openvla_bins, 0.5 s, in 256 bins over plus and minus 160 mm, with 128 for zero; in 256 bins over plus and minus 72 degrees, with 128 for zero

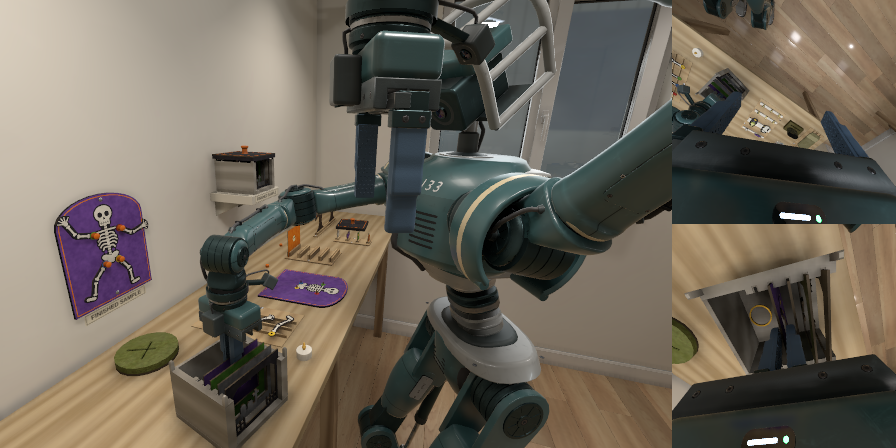R -190 250 612, -3 96 29, 84 18 -51, 8. L 39 -23 298, -3 96 29, 13 29 -95, 110. Base. Camera 537, 3 -96 -29

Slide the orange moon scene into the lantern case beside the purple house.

132 80 140 128 127 128 71 128 128 128 128 128 128 255 128 128 128
